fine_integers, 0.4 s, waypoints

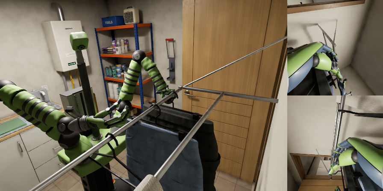R 466 -161 1433, 33 87 36, 93 -24 -27, 46, tips 15 10 147, 23 71 144, 7 71 144. L 450 184 1368, -12 -90 42, -98 3 -22, 45, tips 15 -11 147, 24 -71 144, 6 -71 144. Camera 941 -600 1723, -58 72 -37, 80 60 -8
46591,-16140,143293,-11936,-5843,-14234,4558,1495,1043,14654,2274,7101,14394,657,7100,14389,44960,18438,136760,7105,-10500,14762,4476,1518,-1113,14661,2352,-7111,14424,616,-7067,14369

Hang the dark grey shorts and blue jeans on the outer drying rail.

46485,-16089,143353,-11939,-5890,-14178,4558,1506,1029,14654,2271,7111,14391,653,7111,14384,44857,18555,136819,7047,-10520,14760,4476,1529,-1099,14660,2349,-7120,14421,612,-7077,14365
